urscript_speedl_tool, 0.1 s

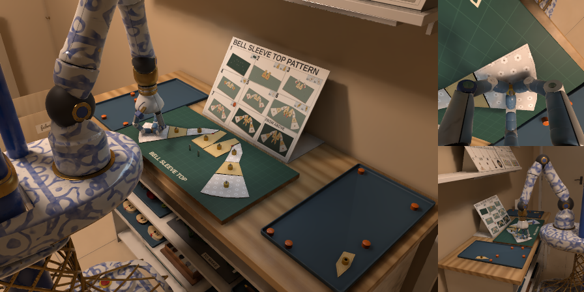R -222 672 1104, 1 100 0, -75 0 66, 10, tips 0 -13 132, 11 6 132, -12 7 132. Base. Camera 693, 0 55 83, 100 0 0

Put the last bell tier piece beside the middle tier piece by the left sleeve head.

speedl(in_tool([0.000, 0.000, 0.000, 0.00, 0.00, 0.00]), a=5)
rq_move(235)
set_thumb([0.000, -0.053, 0.021])
set_index([0.090, 0.054, 0.050])
set_middle([-0.073, 0.040, 0.041])
set_base([0.000, 0.000, 0.00])
